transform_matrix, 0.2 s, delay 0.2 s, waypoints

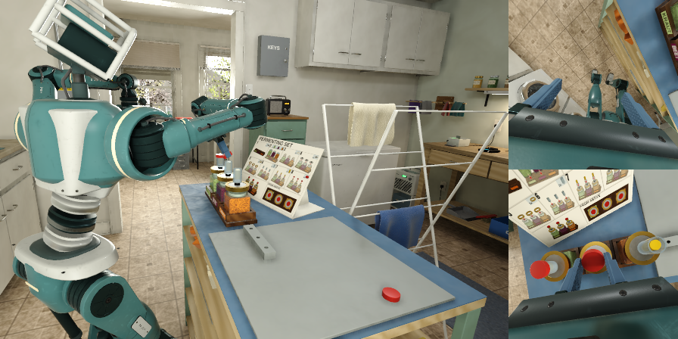R 509 -135 233, 36 -30 -88, -64 -77 0, 39. L 352 221 288, 0 0 -100, 0 -100 0, 110. Base. Camera -436 -784 469, 85 46 -25, 49 -87 3
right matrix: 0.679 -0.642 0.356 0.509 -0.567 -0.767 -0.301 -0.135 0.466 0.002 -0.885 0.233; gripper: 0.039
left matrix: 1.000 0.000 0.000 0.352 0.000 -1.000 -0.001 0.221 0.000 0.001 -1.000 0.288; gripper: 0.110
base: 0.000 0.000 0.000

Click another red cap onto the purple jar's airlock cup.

right matrix: 0.683 -0.640 0.353 0.507 -0.567 -0.769 -0.295 -0.131 0.460 0.002 -0.888 0.221; gripper: 0.000
